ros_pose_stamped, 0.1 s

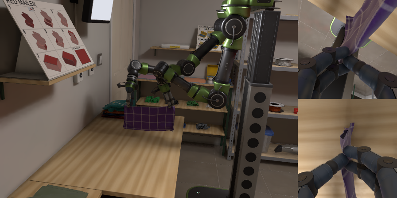R 632 139 194, 5 3 -100, 3 -100 -3, 0, tips 0 -7 145, 12 4 146, -12 3 146. L 381 132 217, -40 -1 -92, 42 -89 -17, 0, tips 0 3 144, 12 -6 147, -12 -1 145. Base. Camera 249 1693 678, 16 -95 -27, -98 -18 4
right_pose: {position: {x: 0.6321, y: 0.1388, z: 0.1939}, orientation: {x: -0.999, y: -0.016, z: -0.024, w: 0.015}}
right_gripper: {position: 0.0000}
right_thumb: {thumb_x: 0.0000, thumb_y: -0.0071, thumb_z: 0.1448}
right_index: {index_x: 0.0115, index_y: 0.0037, index_z: 0.1462}
right_middle: {middle_x: -0.0115, middle_y: 0.0027, middle_z: 0.1464}
left_pose: {position: {x: 0.3810, y: 0.1322, z: 0.2166}, orientation: {x: -0.952, y: -0.227, z: 0.199, w: 0.043}}
left_gripper: {position: 0.0000}
left_thumb: {thumb_x: 0.0000, thumb_y: 0.0027, thumb_z: 0.1441}
left_index: {index_x: 0.0115, index_y: -0.0059, index_z: 0.1467}
left_middle: {middle_x: -0.0115, middle_y: -0.0006, middle_z: 0.1449}
base: {forward: 0.0000, left: 0.0000, turn_left: 0.000}

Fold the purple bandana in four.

right_pose: {position: {x: 0.6280, y: 0.1625, z: 0.1920}, orientation: {x: -0.998, y: -0.020, z: -0.037, w: 0.035}}
right_thumb: {thumb_x: 0.0000, thumb_y: 0.0143, thumb_z: 0.1329}
right_index: {index_x: 0.0115, index_y: -0.0121, index_z: 0.1379}
right_middle: {middle_x: -0.0115, middle_y: -0.0132, middle_z: 0.1380}
left_pose: {position: {x: 0.3753, y: 0.1571, z: 0.2090}, orientation: {x: -0.950, y: -0.241, z: 0.192, w: 0.044}}
left_thumb: {thumb_x: 0.0000, thumb_y: -0.0167, thumb_z: 0.1326}
left_index: {index_x: 0.0115, index_y: 0.0126, index_z: 0.1373}
left_middle: {middle_x: -0.0115, middle_y: 0.0125, middle_z: 0.1374}
base: {forward: 0.0000, left: -0.0001, turn_left: 0.000}
